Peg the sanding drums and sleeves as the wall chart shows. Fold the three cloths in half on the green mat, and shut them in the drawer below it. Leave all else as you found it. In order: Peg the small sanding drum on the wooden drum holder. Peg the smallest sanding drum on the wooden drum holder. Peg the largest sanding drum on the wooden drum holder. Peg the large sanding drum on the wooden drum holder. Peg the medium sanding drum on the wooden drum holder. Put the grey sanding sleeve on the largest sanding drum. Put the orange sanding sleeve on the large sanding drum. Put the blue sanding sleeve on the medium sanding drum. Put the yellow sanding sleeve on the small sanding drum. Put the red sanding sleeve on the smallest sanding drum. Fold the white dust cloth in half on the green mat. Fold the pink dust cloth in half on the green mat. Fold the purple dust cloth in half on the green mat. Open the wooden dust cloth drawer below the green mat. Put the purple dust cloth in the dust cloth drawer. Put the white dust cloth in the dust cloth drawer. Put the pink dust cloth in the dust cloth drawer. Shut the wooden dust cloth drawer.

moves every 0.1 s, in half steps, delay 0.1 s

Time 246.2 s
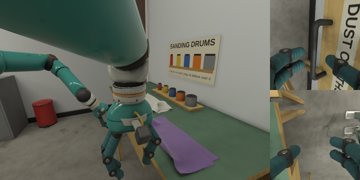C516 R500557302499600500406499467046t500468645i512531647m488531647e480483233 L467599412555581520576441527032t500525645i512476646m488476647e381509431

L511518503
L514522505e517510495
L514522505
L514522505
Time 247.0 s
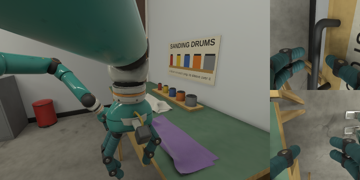C516 R500557302499600500406499467046t500468645i512531647m488531647e480484233 L472607413555581520576441527032t500525645i512476646m488476647e386514430

hold
hold
Lt500495500i500504500m500505500
hold
Lt500495500i500504500m500505500
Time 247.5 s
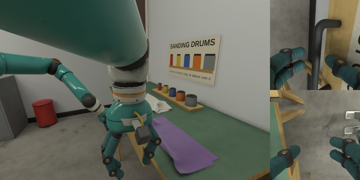C516 R500557302499600500406499467046t500468645i512531647m488531647e480484233 L472607414555581520576441527028t500523645i512478646m488478647e386515429

Lt500495500i500504500m500505500
Lt500495500i500504500m500505500
Lt500495500i500504500m500505500
Lt500495500i500504500m500505500
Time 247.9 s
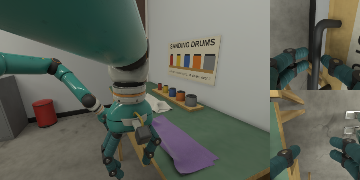C516 R500557302499600500406499467046t500468645i512531647m488531647e480484233 L472607414555581520576441527017t500517645i512482646m488484647e386515429

Lt500495500i500504500m500505500
Lt500495500i500504500m500505500
Lt500495500i500504500m500505500
Lt500500499i500504500m500505500
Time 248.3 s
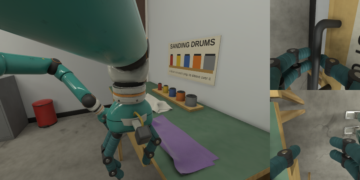C516 R500557302499600500406499467046t500468645i512531647m488531647e480484233 L472607414555581520576441527007t500512646i512487646m488489647e386515429

Lt500501500i500504500m500505500
Li500505500m500505500
Li500505500m500503500
Li500505500
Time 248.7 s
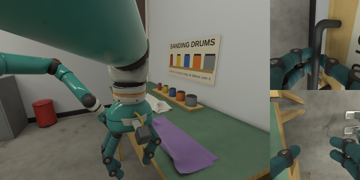C516 R500557302499600500406499467046t500468645i512531647m488531647e480484233 L472607414555581520576441527002t500512646i512492646m488495647e386515429

Lt500496499i500501499m500503499
Lt500488495i500506497m500508496
Lt500480490i500512493m500515492
Lt500477487i500516492m500518490
hold
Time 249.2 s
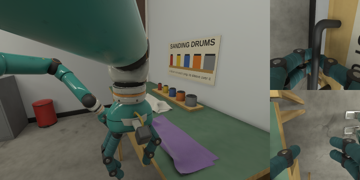C516 R500557302499600500406499467046t500468645i512531647m488531647e480484233 L472607414555581520576441527000t500508644i512496645m488498646e386515429

Lt500483490
hold
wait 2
L495496495
L490496494
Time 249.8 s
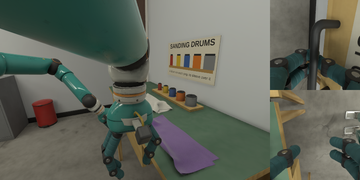C516 R500557302499600500406499467046t500468645i512531647m488531647e480484233 L472608414555581520576441527000t500505643i512499644m488500645e386515429

L484496494498500501500
L481496493
L477496490
L474496488
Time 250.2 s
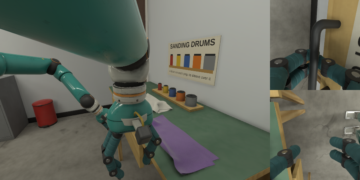C516 R500557302499600500406499467046t500468645i512531647m488531647e480484233 L469608413555581520576442527000t500505643i512499644m488500645e384515430

L467496486499500502500
L463498485
L458498482e481490505
L456498483499500502500
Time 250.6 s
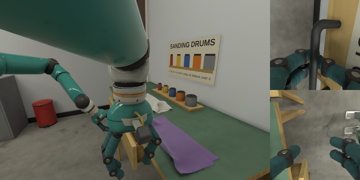C516 R500557302499600500406499467046t500468645i512531647m488531647e480484233 L462608410554582519577443528000t500505643i512499644m488500645e381514431

L456498481
L456498481
L454498481499500502500
L454498481
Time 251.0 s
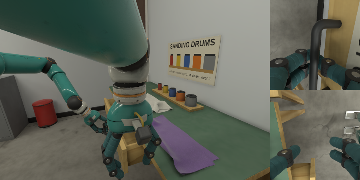C516 R500557302499600500406499467046t500468645i512531647m488531647e480484233 L453608407553583519578444528000t500505643i512499644m488500645e376513432

L456498481499500502500
L456498481499500502500t500482490
L456498481499500502500
L456500481e457518503
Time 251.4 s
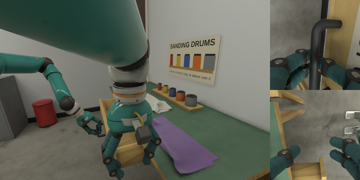C516 R500557302499600500406499467046t500468645i512531647m488531647e480484233 L444608404551584519579445529000t500505643i512499644m488500645e371512433

L454500481499500502500e440536500
L454500481m500515492e435538497
L456498483499502502500e438534494
L460500484e440534491
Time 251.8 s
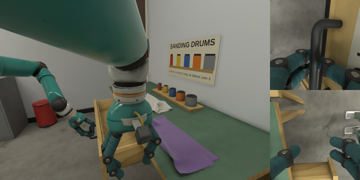C516 R500557302499600500406499467046t500468645i512531647m488531647e480484233 L435608400550585518580447529000t500505643i512500644m488501645e360518433

L465500485501500502500e445534490
L467498486501500502500e451530488
L474500488e460526488
L479500491e466520490
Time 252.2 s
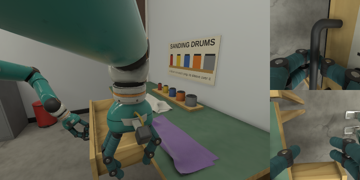C516 R500557302499600500406499467046t500468645i512531647m488531647e480484233 L428608398549585518581448529000t500505643i512500644m488501645e349525431

L483498492e473516491
L486500493e477514492
Le486508493
L495500497
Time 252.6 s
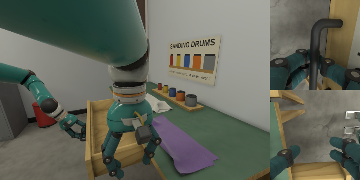C516 R500557302499600500406499467046t500468645i512531647m488531647e480484233 L426608397549585518580448529000t500505643i512500644m488501645e343528429

L495500497499500502500
hold
L498498499500500500500
hold
hold
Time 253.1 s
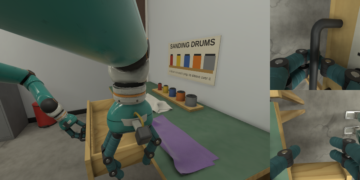C516 R500557302499600500406499467046t500468645i512531647m488531647e480484233 L425608397548586517581449529000t500505643i512500644m488501645e342528429

L495500497
L493500496
L488500495499500502500
L483498492e489500499
L481498493499500502500e484504496
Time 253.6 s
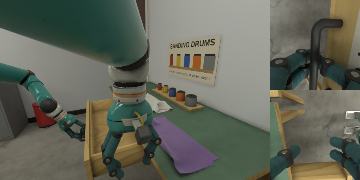C516 R500557302499600500406499467046t500468645i512531647m488531647e480483233 L425608397548586517581449529000t500505643i512500644m488501645e342528429

L481500493499500502500
L481500493
L481500491499500502500
L481500491e486500495
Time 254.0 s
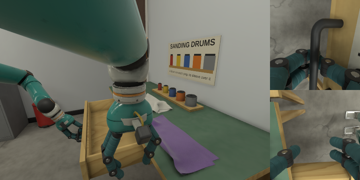C516 R500557302499600500406499467046t500468645i512531647m488531647e480484233 L421608395547587517582450529000t500505643i512500644m488501645e339529429

L481500493499500502500e484504494
L479500491499500504500e484502496
L481500491e487502497
L481498493499500502500e486500495
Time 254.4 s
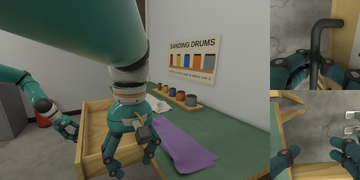C516 R500558302499600500406499467046t500468645i512531647m488531647e480484233 L418608394545588516583452530000t500505643i512500644m488501645e337529428

L481500493e486500495
L481500491499500502500e486500495
L481500493e486500495
L486500493499500502500e489502497
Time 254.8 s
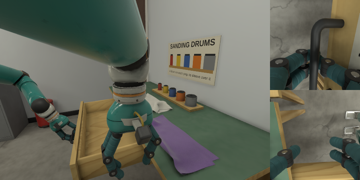C516 R500557302499600500406499467046t500468645i512531647m488531647e480483233 L414608393544589516583454530000t500505643i512500644m488501645e334529427

L490500494e493502498
hold
hold
hold
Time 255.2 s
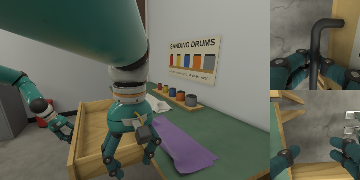C516 R500557302499600500406499467046t500468645i512531647m488531647e480484233 L413608392543589515584454530000t500505643i512500644m488501645e332529427

Lt500488493i500507496m500506495
Lt500498500i500499501m500498500
Lt500508502i500491502m500489501
Lt500517502i500485502m500486501
Li500485501m500486501
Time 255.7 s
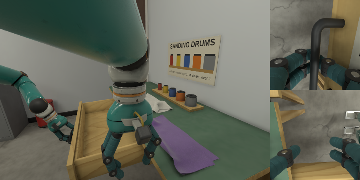C516 R500557302499600500406499467046t500468645i512531647m488531647e480484233 L413608392543589515584455530000t500506644i512497645m488497645e332529427

Li500486501m500486501
Lt500505500
L502498501t500504501
hold
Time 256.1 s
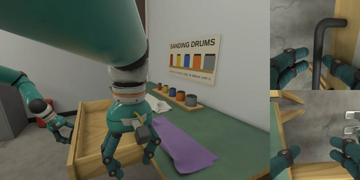C516 R500557302499600500406499467046t500468645i512531647m488531647e480484233 L412608392543589515584455530022t500520645i512481646m488481646e332529426

Lt500503500
hold
hold
Lt500502500
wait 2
L502494501498502501500
L499488502494504500500
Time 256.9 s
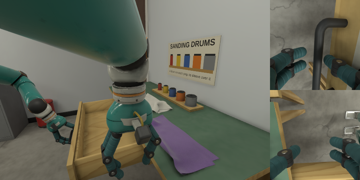C516 R500557302499600500406499467046t500468645i512531647m488531647e480484233 L412608392543589515584455530026t500522645i512479646m488479646e332529426

L491478506487506499500
L484468509484506502500
L482452509482506511500t500499500
L486436510480506520500
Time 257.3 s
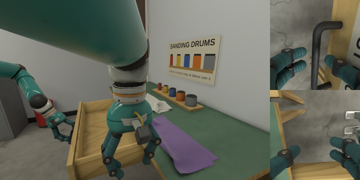C516 R500557302499600500406499467046t500468645i512531647m488531647e480484233 L410603393543590507585457531028t500524645i512479646m488479646e331517429

L494430510482504526500
L502436506486500526500t500499500
L503460503492500517500
L501486502496500507500
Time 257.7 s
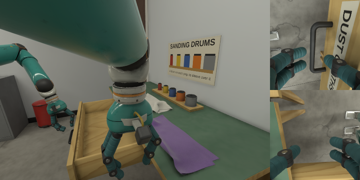C516 R500557302499600500406499467046t500468645i512531647m488531647e480484233 L408590395527596495591476533027t500523645i512479646m488479646e339491431

hold
hold
R502500501t500498500i500502500m500502500 L509470502497500513500t500505500i500495500m500495500
R505500503 L518438504494500524500t500512500i500488500m500488500
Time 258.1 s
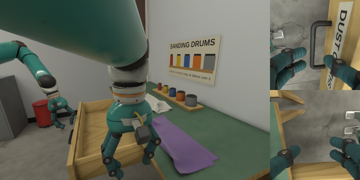C516 R500557302499600500406499467046t500468645i512531647m488531647e480484233 L408588395524597493592479533026t500522645i512479646m488479646e340489431

R509500504 L527424501493500527500
R511502503 L534428497495498526500
R516502506 L545436496497498521500
R519502509501500498500 L557446495500500516500
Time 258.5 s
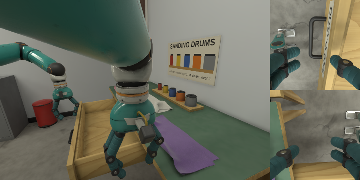C516 R502557303499600500406499467049t500466645i512532647m488533647e480484234 L413573395506599489594498534048t500533645i512468646m488468646e345494433

R521502509 L567462495503500510500
R520502507 L575476492505500505500
R520502507 L577484492506500500500
R519502509 L577486492508500498500
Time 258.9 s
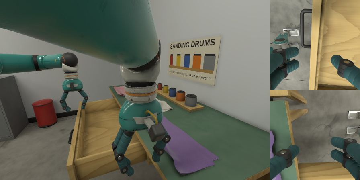C516 R506558305500600500406500467049t500466645i512532647m488533647e480485236 L427565394498600491594505534050t500534645i512467646m488467646e362510434

R519500509 L577486492508500498500
R519500509499500498500 L578486491508500498500
R520502507501500498500 L578488489e577502479
R520504507 L577490488505500497500e571484479
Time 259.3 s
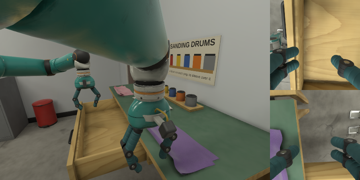C516 R511558307500600500406500467049t500466645i512532647m488533647e481486240 L444561392499600496594503534050t500534645i512467646m488467646e380516431

R521502509 L577492486505500497500e570488475
R519502509499500498500 L576494482e570496469
R519504507 L574500476504500499500e568488467
R521500509 L576498474503498497500e565482466
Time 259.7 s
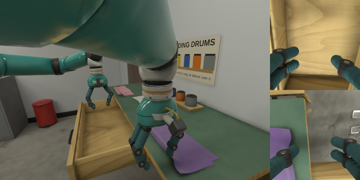C516 R515559308501600501406501467049t500466645i512532647m488533647e481488243 L460560389499600499594501534050t500534645i512467646m488467646e396515425

R520502507 L573500472
R519502507501498498500 L573504472501500498500
R521500509 L573504472
R521502509 L573502470501500498500
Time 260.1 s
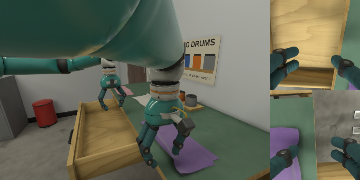C516 R519559310502600501406502466049t500466645i512532647m488533647e481489246 L477560383500600501594500534050t500534645i512467646m488467646e411513416

R519504509 L573504470501500498500
R519502509 L573504470
R521500509 L573504470501500498500
R520500507501500498500 L571502471
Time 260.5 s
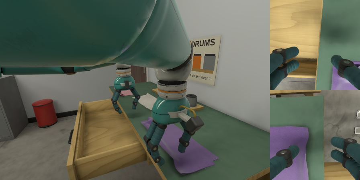C516 R524559312502600501406502466049t500466645i512532647m488533647e481491251 L493561376501600502594499534050t500534645i512467646m488467646e423512404

R516502506 L561502473501500498500
R514502505 L546502479
R510500506 L534502487501500498500
R505500505 L523502492
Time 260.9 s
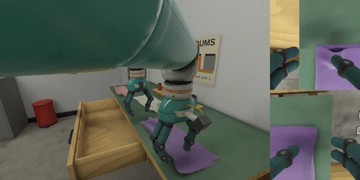C516 R528560313503600502406503466049t500466645i512532647m488533647e481492254 L506561371501600502594498534050t500534645i512467646m488467646e433509389

hold
hold
hold
R500506500 L502506499
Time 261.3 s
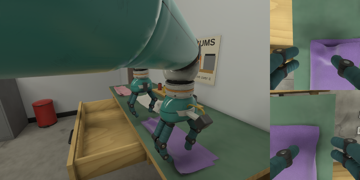C516 R528560314503600502406504466049t500466645i512532647m488533647e481492255 L509562370502600503594497534050t500534645i512467646m488467646e435508386

R502512499 L501512498
R502518499 L501518498
R502522499 L501522498
R500526500 L501526496
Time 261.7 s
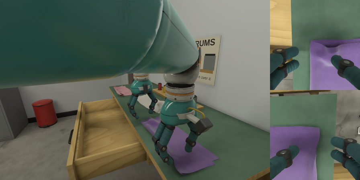C516 R529562314503600502406504466049t500466645i512532647m488533647e481494255 L509564369502600503594497534050t500534645i512467646m488467646e435509385

R501526502 L499526496
R502522501 L501522496
R501520502 L501518496
R500514500 L499514498
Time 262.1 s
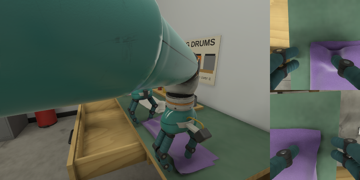C516 R529567314503600502406504466049t500466645i512532647m488533647e481497256 L509569368502600503594497534050t500534645i512467646m488467646e435512384

R500510500 L500510500
R502506499 L500508500
R500508500 L500508500
R500508500 L500508500
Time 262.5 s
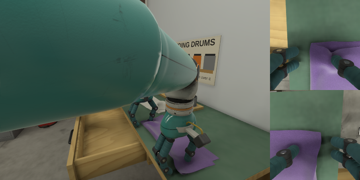C516 R529570314503600502406504466049t500466645i512532647m488533647e481498257 L509572368502600503594497534050t500534645i512467646m488467646e435513384

R500508500 L500508500
L500506500
R500504500
hold
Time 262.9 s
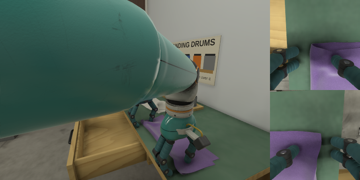C516 R529571314503600502406504466049t500466645i512532646m488533647e481499257 L509573368502600503594497534050t500534645i512467646m488467646e435513384

Ri500501500
Rt500504500i500496500m500496500 Lt500496500i500504501m500503501
R504504501t500505500i500495500m500495500 L504504501t500495500m500504500
R507504502 L507504502i500505500
R509504504t500505500i500495500 L511504503t500495500i500505500m500505500
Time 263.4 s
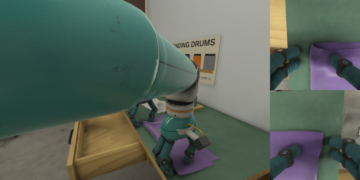C516 R529571314503600502406503466044t500470645i512529646m488532647e481499257 L509572368502600503594497534045t500531645i512467647m488469646e435513383

R511504503499500498500t500505500i500495500m500495500 L512506505t500495500m500504500
R511504503t500505500 L512504505t500495500m500504501
R509504504t500505500i500495500m500499500 L510504506t500495500m500504500
R511504503t500505500i500495500 L509506504t500495500m500505500
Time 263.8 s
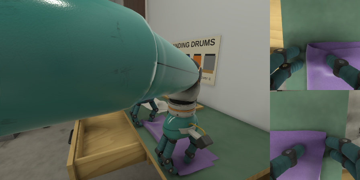C516 R531571315503600501406504466035t500475645i512524646m488532647e480500259 L511572369502600503594497534037t500525645i512468647m488474647e436512381

R511504503t500505500 L511506503t500495500i500506500m500505500
R509504504t500505500i500495500m500499500 L512506505t500495500m500505500
R509504504t500505500i500495500m500499500 L512506505t500495500m500505500
R511504503t500505500i500495500 L512506505t500495500i500502499m500505500
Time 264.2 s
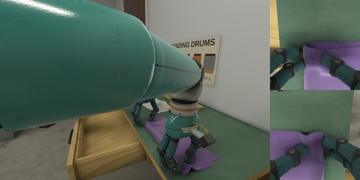C516 R532571315503600501406504466029t500481645i512520647m488534647e480500261 L512572369502600503594498534029t500519645i512467647m488479647e437511378

R511504503t500505500i500495500m500499500 L512506505t500496500m500505500
R509504504t500505500i500494500 L511506503t500495500i500501499m500505500
R509504504t500505500i500493499 L511506503t500496500i500501500m500505500
R509506504t500505500i500492499 L509506504t500496500m500506500
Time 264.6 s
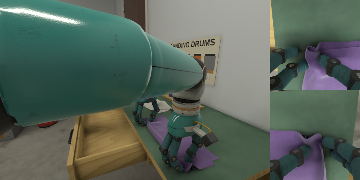C516 R534571316504600501406504466023t500486645i512519648m488533647e479501264 L514572370502600503594497534022t500513645i512465647m488484647e438511375

R509506502t500505500i500492499 L509506504t500496500i500501500m500506499
R509504502t500504500i500493499 L512506505t500496500i500501500m500507499
R511504501t500505500i500493499m500499500 L512508505t500496501i500499500
R509504502t500505500i500493499 Lt500496500
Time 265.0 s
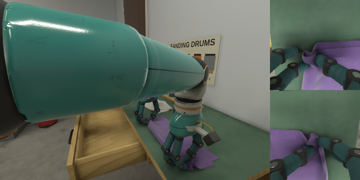C516 R535571316504600501406504466014t500492645i512513647m488534647e478502266 L515572370502600503594497534016t500508645i512465647m488485647e440509370

Rt500505500i500498499 Lt500496500m500507499
Rt500505500 Lt500495500m500508499
Rt500503499i500494498m500497500 L504508501
Rt500506497i500490497m500493499 Lm500509499
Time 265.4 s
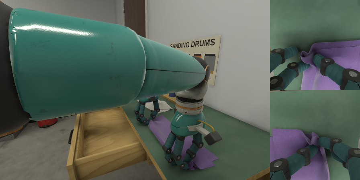C516 R536571317504600501406504466010t500496646i512513648m488533647e478502268 L516572370502600503594497534014t500505646i512465647m488484648e440508368

Rt500510494i500486495m500490498 Lt500496498i500503500m500508497
Lt500492496i500507499m500512496
Ri500487495m500495499 Lt500488494i500510498m500515494
hold
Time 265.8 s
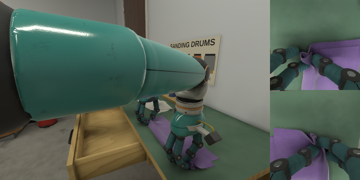C516 R536571317504600501406504466002t500498644i512512647m488524645e478503268 L516572370502600503594497534009t500502645i512469646m488485648e440508368

Li500505499
hold
Li500503500
Rt500512494i500484494m500496499 L502506501t500488493i500506499m500518493
R499500498t500513493i500483494m500495499 L501504502i500507499m500519493
R499498498 L501500502t500487493
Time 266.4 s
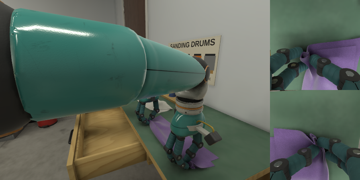C516 R536571317504600501406504466001t500498644i512511647m488523645e478502268 L516572370502600503594497534003t500499644i512474645m488485648e440508368

R500496500t500513493i500483493m500495499
L500498500m500519493
R500496500t500513493i500482493 L500496500i500506498
hold
